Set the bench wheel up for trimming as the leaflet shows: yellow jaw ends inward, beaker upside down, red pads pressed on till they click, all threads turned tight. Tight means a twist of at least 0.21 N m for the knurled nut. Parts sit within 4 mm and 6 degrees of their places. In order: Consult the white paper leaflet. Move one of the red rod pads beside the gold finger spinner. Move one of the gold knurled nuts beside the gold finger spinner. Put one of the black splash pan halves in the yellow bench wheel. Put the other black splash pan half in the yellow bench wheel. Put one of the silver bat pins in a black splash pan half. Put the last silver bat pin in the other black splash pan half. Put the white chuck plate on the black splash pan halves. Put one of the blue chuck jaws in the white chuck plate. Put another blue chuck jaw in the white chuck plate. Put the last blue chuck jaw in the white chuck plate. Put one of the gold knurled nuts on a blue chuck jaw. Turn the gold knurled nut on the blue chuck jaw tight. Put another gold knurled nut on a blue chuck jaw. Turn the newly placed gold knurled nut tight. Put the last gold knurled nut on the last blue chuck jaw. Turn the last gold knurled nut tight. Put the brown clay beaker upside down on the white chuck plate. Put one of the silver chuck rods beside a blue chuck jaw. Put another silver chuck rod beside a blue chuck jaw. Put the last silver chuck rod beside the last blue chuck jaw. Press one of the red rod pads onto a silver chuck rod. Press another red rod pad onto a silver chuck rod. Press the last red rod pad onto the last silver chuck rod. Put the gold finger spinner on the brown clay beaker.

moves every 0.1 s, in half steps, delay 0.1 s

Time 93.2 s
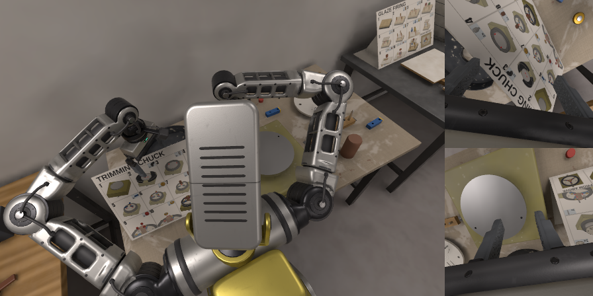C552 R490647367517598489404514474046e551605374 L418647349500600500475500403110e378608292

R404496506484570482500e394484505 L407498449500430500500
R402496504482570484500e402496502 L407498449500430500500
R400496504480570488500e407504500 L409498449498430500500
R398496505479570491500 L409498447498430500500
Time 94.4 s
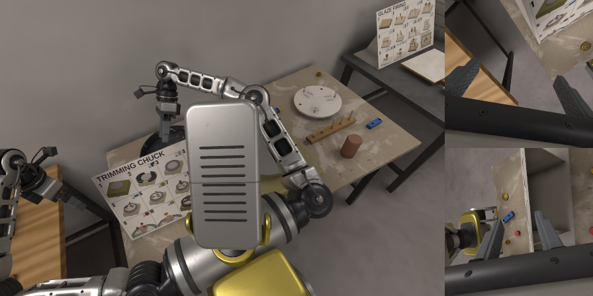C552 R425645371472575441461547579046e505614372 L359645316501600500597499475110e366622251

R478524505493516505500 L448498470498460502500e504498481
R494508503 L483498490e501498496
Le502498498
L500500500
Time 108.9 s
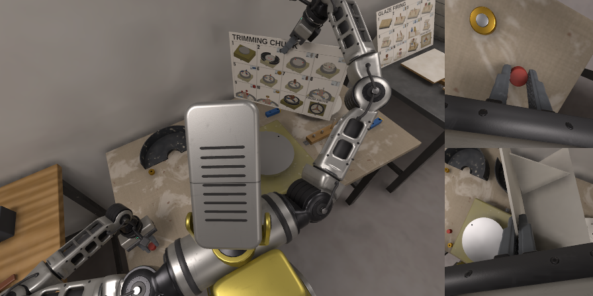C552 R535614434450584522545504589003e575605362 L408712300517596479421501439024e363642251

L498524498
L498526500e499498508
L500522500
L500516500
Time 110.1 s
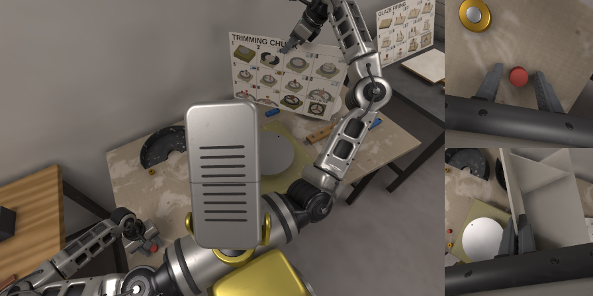C552 R535614434450584522545504589003e576605362 L408719300516597480421500439046e363642253

L500470502
L499448506500496500500
L497452523498478498500
L495470541496456497500
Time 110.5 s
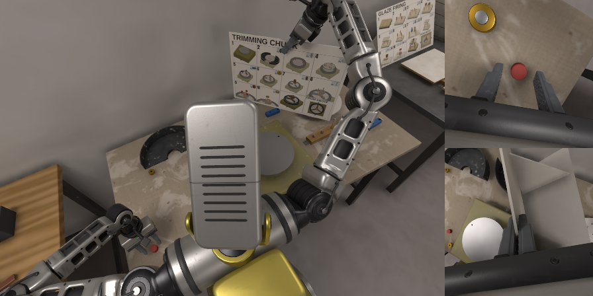C552 R535614434450584522545504589003e576605362 L407711302518596480425500434046e363641252

L493488557495440495500
L492498567495430493500
L491502572497426490500e499494524
L489502574497426490500
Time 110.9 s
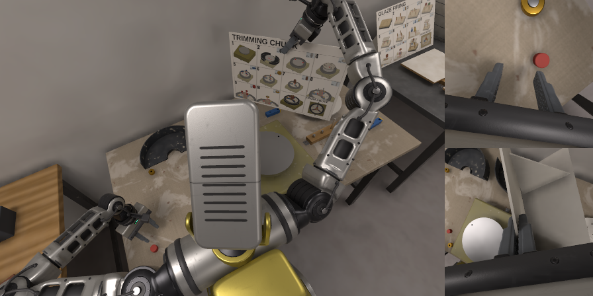C552 R535614434450584522545504589003e576605362 L406709316531594488465500406046e362640257

L489502576499428492500
L489502576501428492500
L487502576503426492500
L485502576503426492500
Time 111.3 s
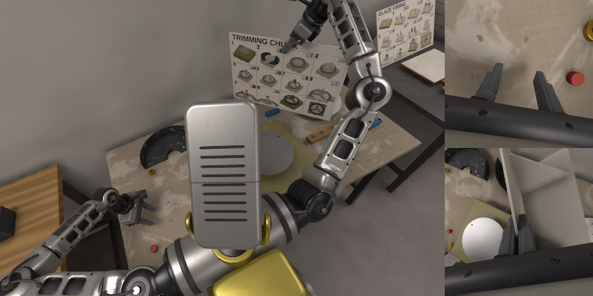C552 R535614434450584522545504589003e576605362 L403710332538592507519500402046e362640262

L486502578503426492500e501496520
L484502579505426491500e501494520
L481502577507426493500e501494520
L481502575507426495500
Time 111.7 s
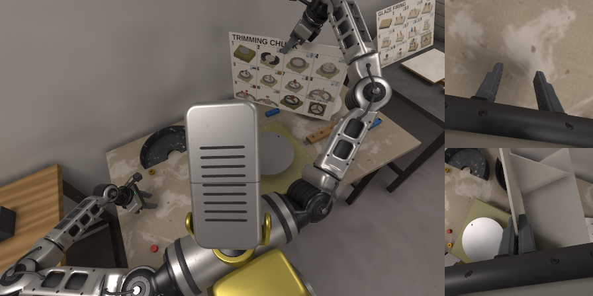C552 R535614434450584522545504589003e576605362 L400710349534589530567499426046e362639266

L481502575507426495500
L481502575509426495500
L479500575510426497500
L477500573510426499500
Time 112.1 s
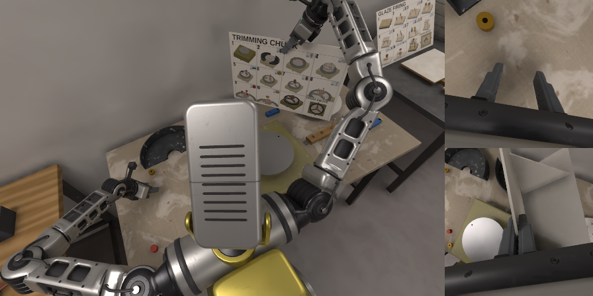C552 R535614434450584522545504589003e576605362 L396711365515586548596499471046e363639275

L475500574510426501500e514500563
L475502572510426501500e521504574
L474502570510426503500
L476500564511430505500
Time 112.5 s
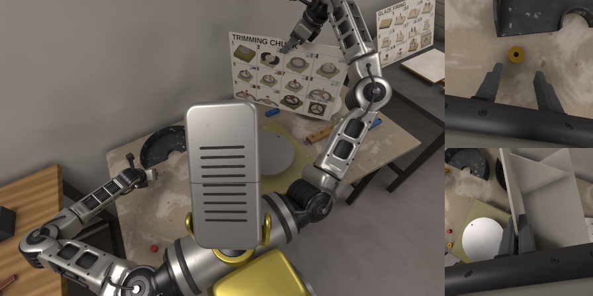C552 R535614434450584522545504589003e575605362 L391711380487583554597499525046e368640290

L485498540506454503500
hold
hold
hold
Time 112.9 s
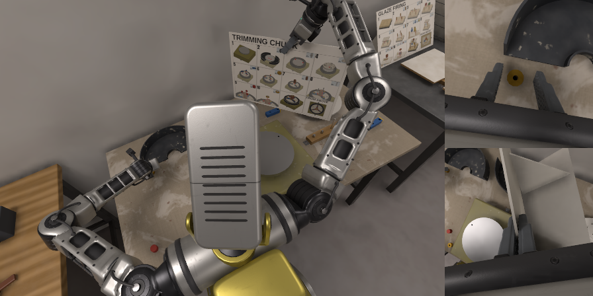C552 R535614434450584522545504589003e575605362 L389711385475581553590499544046e370642296

hold
hold
L498504500500486500500
L496510499500474500500
L498522500500476502500
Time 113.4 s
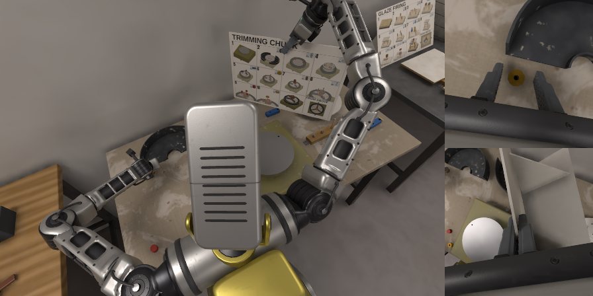C552 R535614434450584522545504589003e575605362 L388712385470581550586499552046e371643298

L498532500500486502500
L500528500500494500500
L498516498500498500460
L500506498500500500460
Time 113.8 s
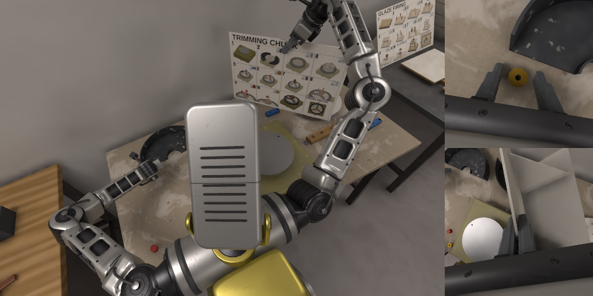C552 R535614434450584522545504589003e575605362 L388717385466581548582500557038e373646301

L500502500500500500461
hold
L500498498
L503482494500506500500
L506466483500516500500
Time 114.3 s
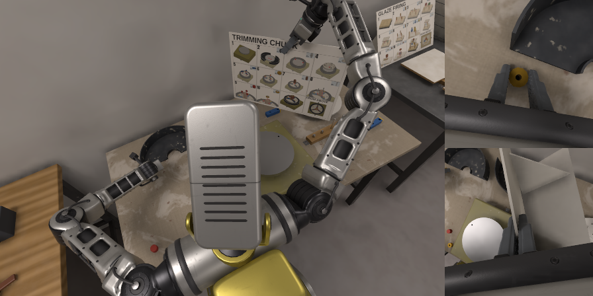C552 R535614434450584522545504589003e575605362 L388716385467581548583500556027e372645300

L515468460500540500500e470472441
L525484438500562500500e461474412
L529494426500572500500e463482400
L530496422500574498500e471486397
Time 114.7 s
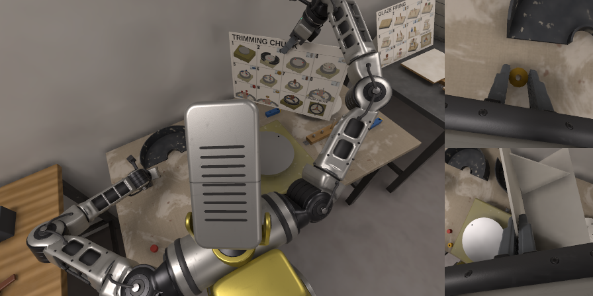C552 R535614434450584522545504589003e576605362 L393712373488581558598501520027e365640284

L530496422500572498500e483482409
L529496424500570500500
L527496428500566500500
L526494432498562500500
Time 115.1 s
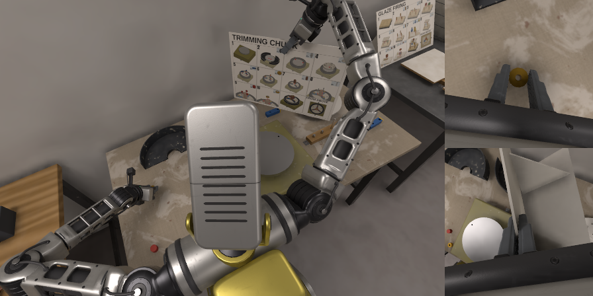C552 R535614434450584522545504589003e575605362 L399711357517581556595500470027e362637266

L524496433498562500500e499512442
L525496426500564498500e500530436
L524496420500568498500e503532441
L526496416500572498500e507518457
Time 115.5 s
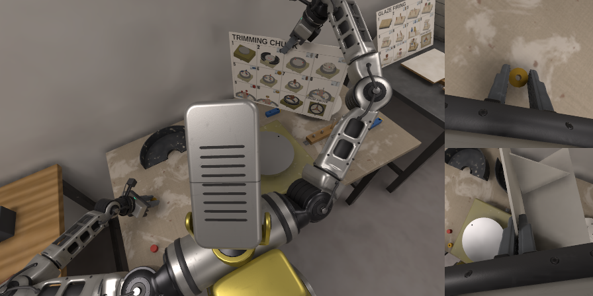C552 R535614434450584522545504589003e576605362 L404710342541581542572500430027e363641253

L527496412500574500500
L525494410500576500500
L523494408498576500500
L523494408498576498500
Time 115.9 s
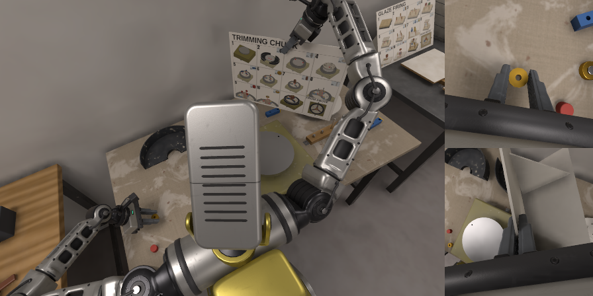C552 R535614434450584522545504589003e576605362 L409709323556581516525501403027e364643247

L521496409498576498500
L519496407498576500500
L517494407498574502500
L515494407498574502500
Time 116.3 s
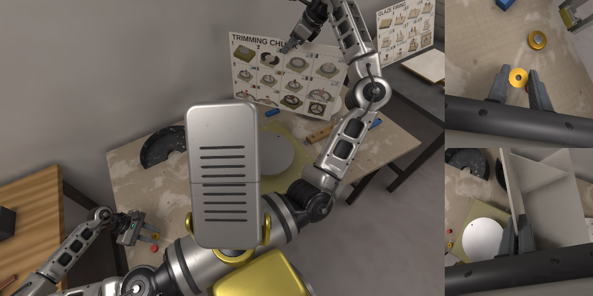C552 R535614434450584522545504589003e576605362 L414707304556581484471501404027e364643245

L513496410498576500500e497496508
L511498412498576500500e496494515
L508502422498568500500
L506518449498544500500
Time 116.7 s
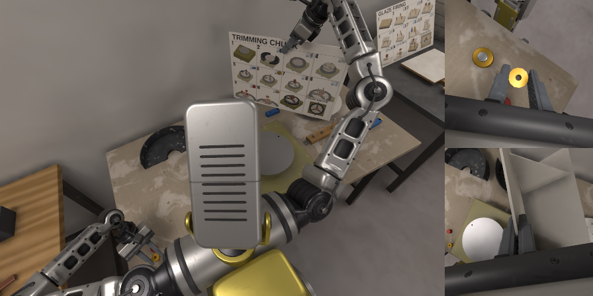C552 R535614434450584522545504589003e576605362 L416707286540581457426501432027e364643246

L503530475498518500500
L501522492
L500508498
L500500500500500502500
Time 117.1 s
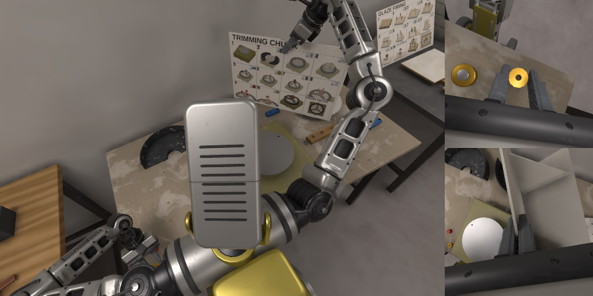C552 R535614434450584522545504589003e576605362 L417711282536581454421500438027e363644248

hold
hold
L498512500
L498524500500500498500
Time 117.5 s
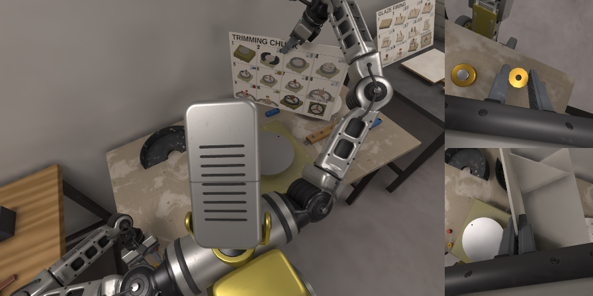C552 R535614434450584522545504589003e576605362 L417712282536581454421500439027e363644248

L500526500
L500520500
L500514500
L500512500
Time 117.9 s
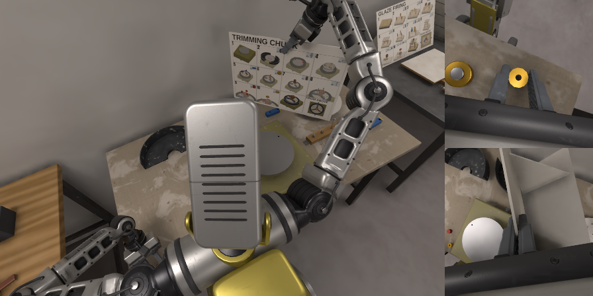C552 R535614434450584522545504589003e576605362 L417717282536581453421500439027e363645250

hold
hold
L500500500
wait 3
R459498493500494500500 L500500500500500500521
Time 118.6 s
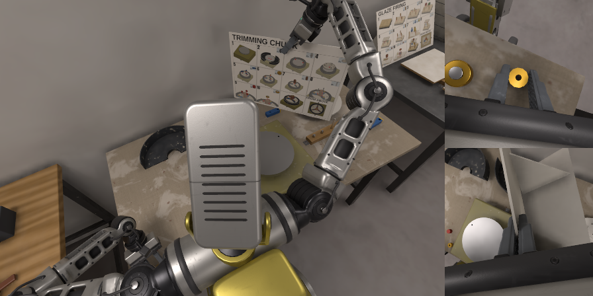C552 R535614434450584522545504589003e576605362 L417717282536581453421500439027e363645250

R418498488500486500500 L498496500
R397498485502482500500 L490478503502494502500
R401498484502482500500 L479456511504486503500
R403498480500482500500 L457442528509466509500
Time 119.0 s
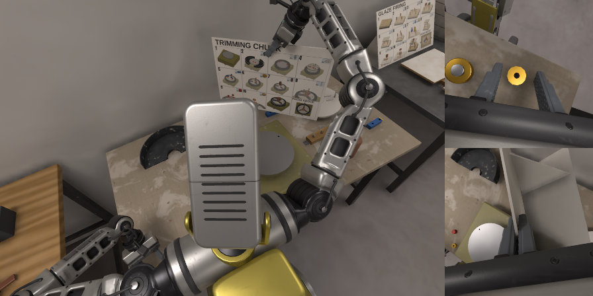C552 R516614431448584516535504594003e570603365 L414713284537582457424500435048e364644246

R401498480500482500500e455482514 L433442543512448513500
R402498476500482500500e455482510 L418442551512440515500
R405498470502482500500e457484509 L416442551510438517500
R407498465502482500500e459488507 L415442549508438519500
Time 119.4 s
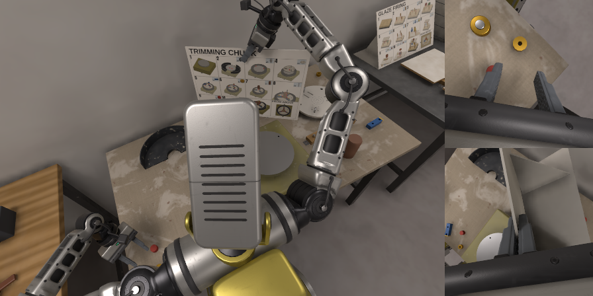C552 R496614426446584509522504598003e561600367 L399700293541589480457500410048e368643233

R408496461500482500500e457488507 L413442549506438519500
R410498457500482500500e454488506 L411442549502438520500
R412500455500484500500e456488503 L409442548501440520500
R413498450500484500500 L411440545499440522500
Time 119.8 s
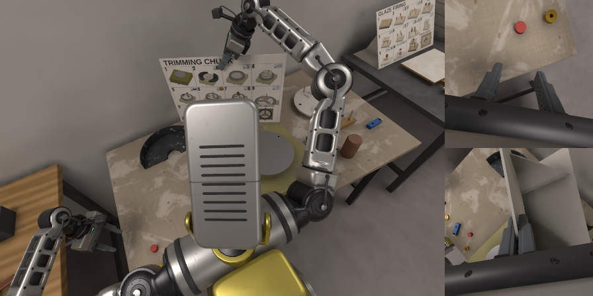C552 R476614417446584501509504600003e551597369 L380687304532595500501500400048e368643232

R415496448502482500500 L411440545497440523500
R420498443502482500500 L409442546495438521500
R422498439500482500500 L409442544494438519500
R425498435500482500500 L410440541490438519500
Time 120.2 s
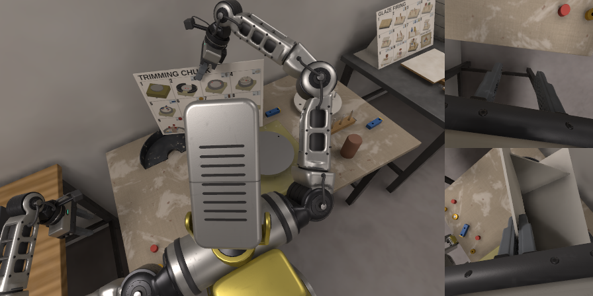C552 R458614405446584495496504600003e542595369 L360674313516598508545499411048e365638241

R425498433500482500500e457486491 L410440539488440520500
R429498430500482502500e458486489 L410440539486440518500
R433498428500482500500e458488487 L418444535486442514500e496454577
R438498425500482500500e458490487 L448466523491464509500
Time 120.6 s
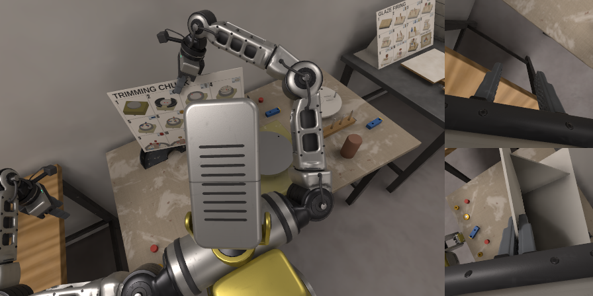C552 R443614390447584487482504598003e532593367 L342662322503600502579499439048e363630256

R440498421502482500500 L481486508497488506500
R443498416502482500500
R447500416500484500500
R452506423500484502500 L500502500500500500500
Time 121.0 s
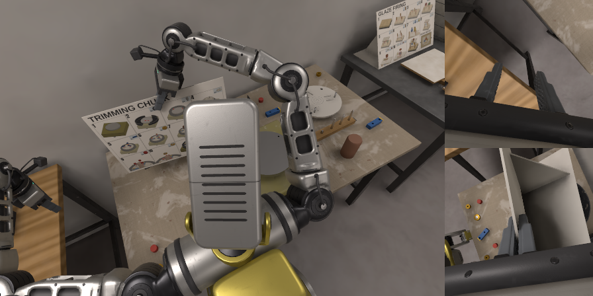C552 R430614373450584481470504595003e524591364 L339660323500600500583500444048e363629259

R457514433498482500500
R463528448494486497500
R469540462485494494500
R479556476481498492500e475524513
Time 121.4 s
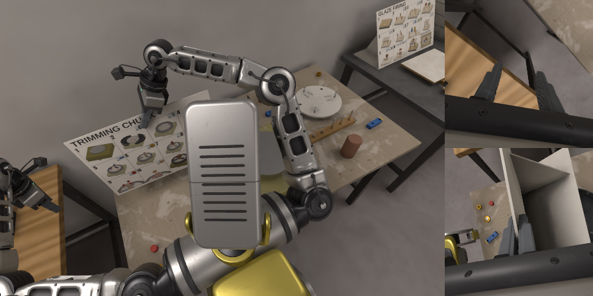C552 R422620361453584471461510592003e516593364 L339660323500600500583500444048e363629258

R484566488479500491500e478530519
R488572498477500491500e479538523
R490574501477500491500
R490576503476500489500
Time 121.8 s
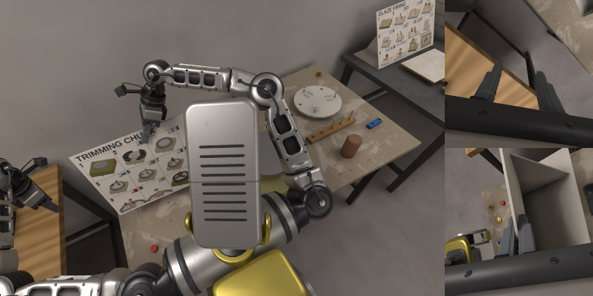C552 R419635360459580457462528588003e512602369 L339660323500600500583500444048e363629258

R490576501476500489500
R490576501476500489500
R490572501479500491500
R494560501485500494500
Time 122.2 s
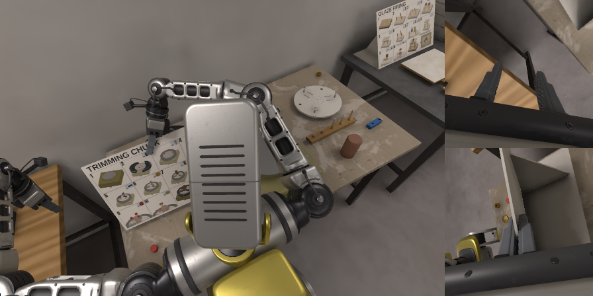C552 R417651360465575443465546582003e506614373 L339660323500600500583500444048e363629258

R498546500494500497500
R500538500
R500534500
R500524500
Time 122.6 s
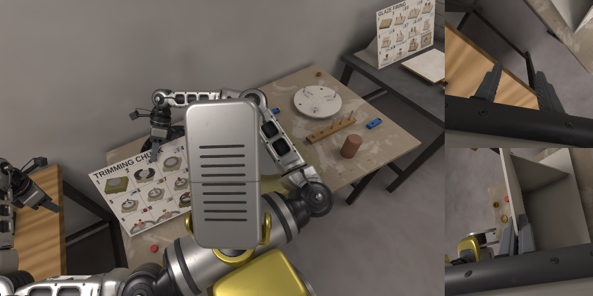C552 R416661360466574442465548581003e505619375 L339660323500600500583500444048e363629258

R502514500498500498500
R502506500
R500506500
hold
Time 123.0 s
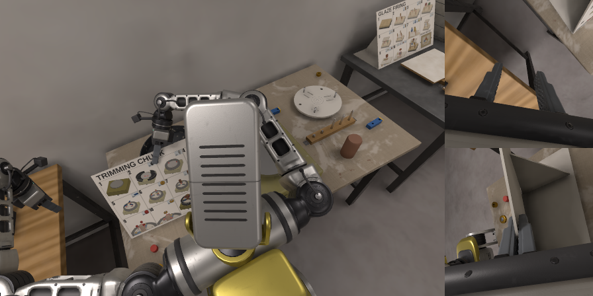C552 R416662360466573441466549580003e505620375 L339660323500600500583500444048e363629259

R500504498e500494496
Re501492496
hold
hold
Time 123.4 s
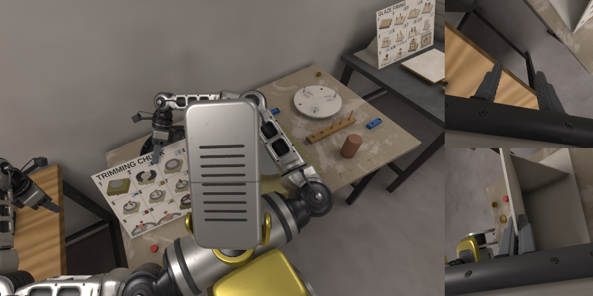C552 R416662360466573440466549580003e505619375 L339660323500600500583500444048e363629259

R500498500500500500500
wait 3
R500500500500500500540
R500500500500500500540
R500500500500500500539
hold
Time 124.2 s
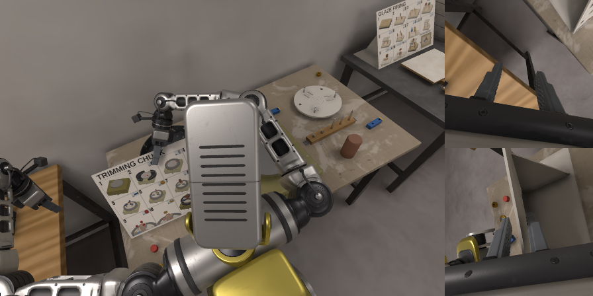C552 R417662360466573440466549580047e505619375 L339660323500600500583500444048e363629259

R503494506
R510478519502500500500
R518464530
R523456535
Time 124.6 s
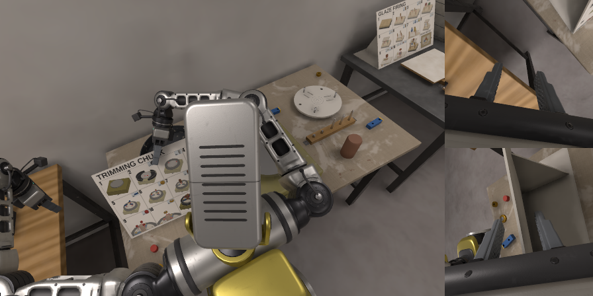C552 R418659363466573441466549580046e506618375 L339660323500600500583500444048e363629259

R523454537
R521454538
R518462530
R510480515
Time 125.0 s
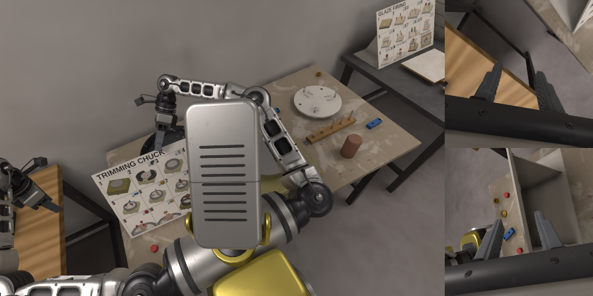C552 R423650371466573441466549580046e507616374 L339660323500600500583500444048e363629259

R502494504
hold
hold
R495524541508516501482
